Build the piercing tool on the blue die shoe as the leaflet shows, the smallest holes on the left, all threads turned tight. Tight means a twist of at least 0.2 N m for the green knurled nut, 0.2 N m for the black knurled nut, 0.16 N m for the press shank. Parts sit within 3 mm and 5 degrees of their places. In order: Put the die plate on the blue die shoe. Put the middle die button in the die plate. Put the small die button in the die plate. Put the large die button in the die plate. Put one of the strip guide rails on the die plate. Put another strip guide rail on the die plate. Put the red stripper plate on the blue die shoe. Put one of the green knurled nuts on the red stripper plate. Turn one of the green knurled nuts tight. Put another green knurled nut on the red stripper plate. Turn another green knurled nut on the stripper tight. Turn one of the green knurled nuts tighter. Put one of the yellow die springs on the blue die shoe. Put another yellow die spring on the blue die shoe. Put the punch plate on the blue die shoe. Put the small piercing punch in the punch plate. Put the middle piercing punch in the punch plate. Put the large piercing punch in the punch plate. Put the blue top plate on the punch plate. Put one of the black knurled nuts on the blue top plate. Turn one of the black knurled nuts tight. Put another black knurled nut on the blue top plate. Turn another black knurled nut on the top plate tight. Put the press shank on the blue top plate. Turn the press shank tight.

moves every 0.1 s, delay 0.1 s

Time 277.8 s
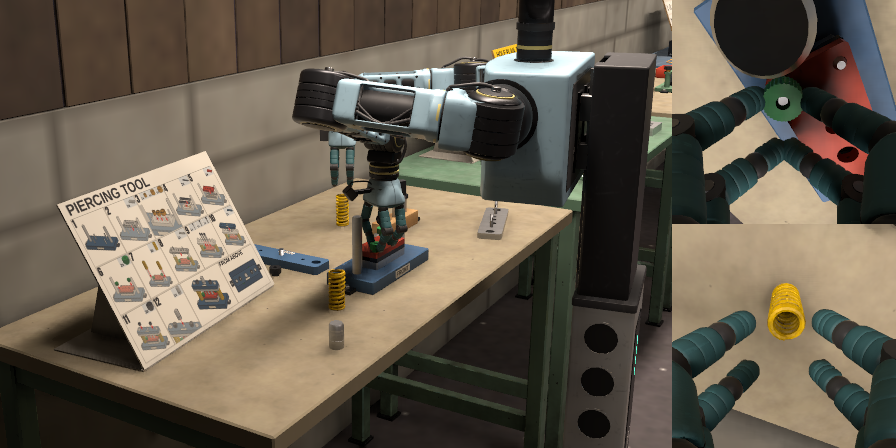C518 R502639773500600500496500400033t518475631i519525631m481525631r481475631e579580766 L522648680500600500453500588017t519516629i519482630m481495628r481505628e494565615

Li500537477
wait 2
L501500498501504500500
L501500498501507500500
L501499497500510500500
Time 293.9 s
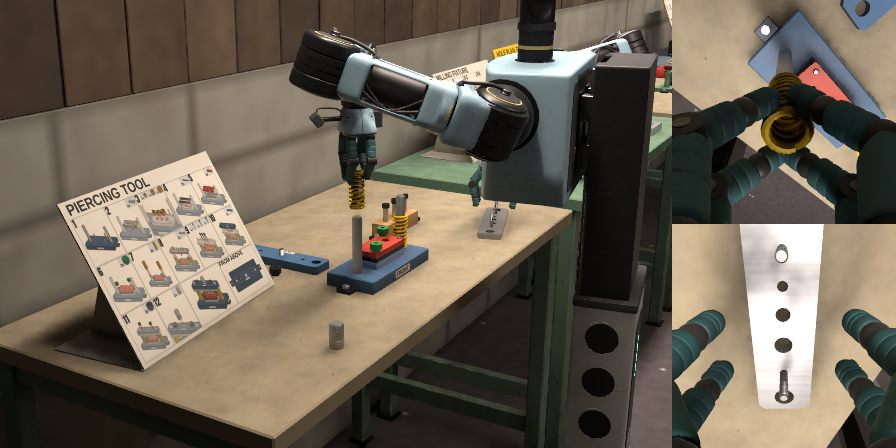C518 R594653769500600500597500474070t519457631i519543631m481543631r481457631e658564745 L509611671500600500477500597003t521509629i519490629m481497627r481503628e495548596

L501508498
L501509498
L501509498500500501500
L501508498
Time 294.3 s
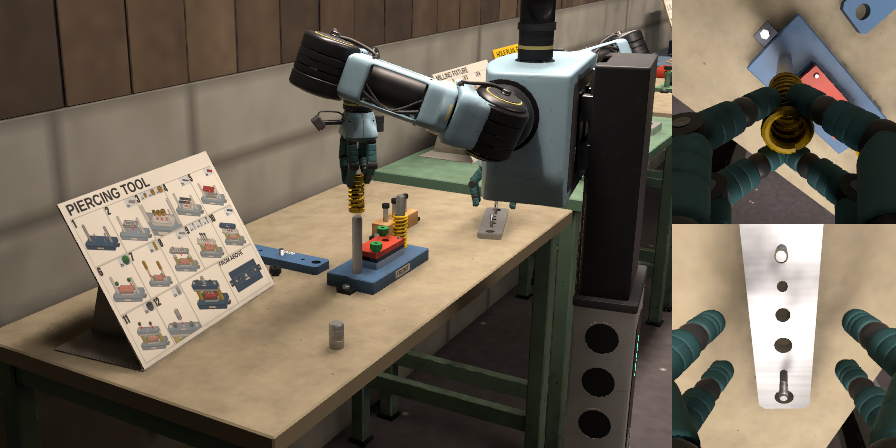C518 R594653769500600500597500474070t519457631i519543631m481543631r481457631e658564745 L509613671498600500478500598003t521509629i519490629m481498627r481503628e495549597

L501506499
L501505499
hold
hold
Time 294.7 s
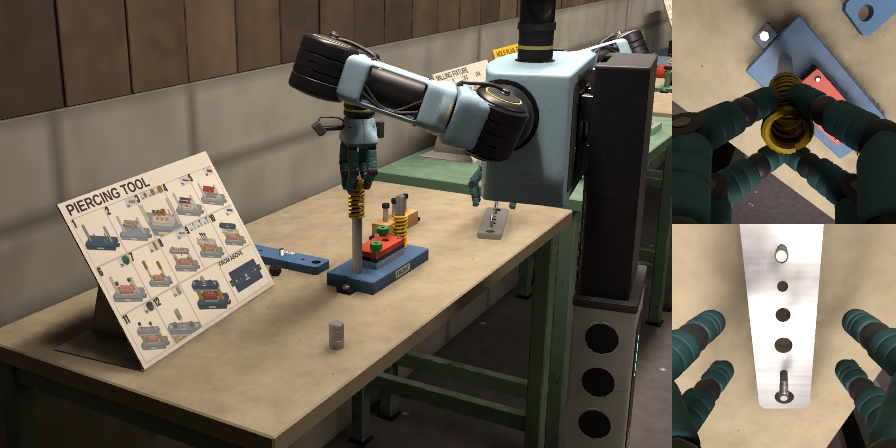C518 R594653769500600500597500474070t519457631i519543631m481543631r481457631e658564745 L509616671497600500478500598003t521509629i519490629m481497627r481503628e495549597

hold
hold
L501503498
L501507498
L501514498e499503503
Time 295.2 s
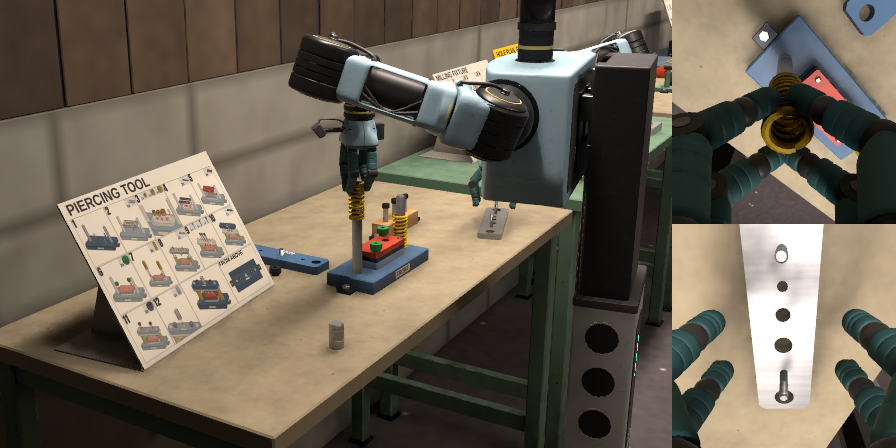C518 R594653769500600500597500474070t519457631i519543631m481543631r481457631e658564745 L509617671497600500478500598003t521509629i519490629m481498627r481503628e494550597

L500521499e498507504
L500531499e497511506
L500539499e496516507
L501544498e496518508
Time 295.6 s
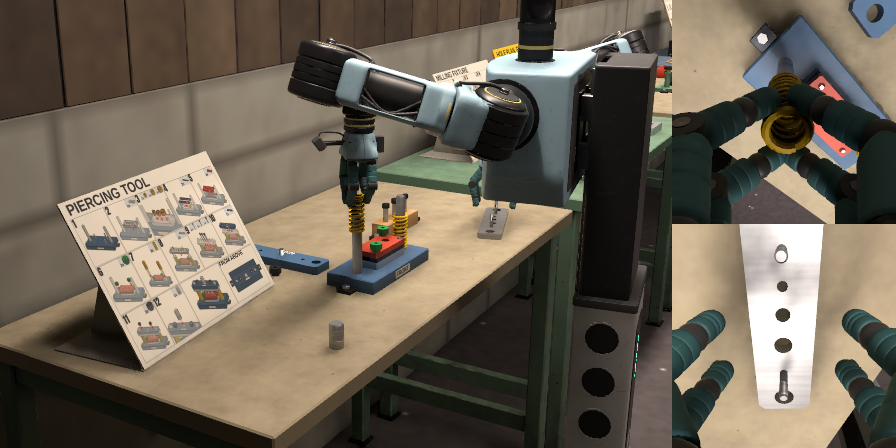C518 R594653769500600500597500474070t519457631i519543631m481543631r481457631e658564745 L509623671497600499478500598003t521509629i519490629m481498627r481503628e494552598

L500546498e496520508
L500541498e497518508
L500535499t498488494
L500525499t498493497i500515493m500508495r500491494
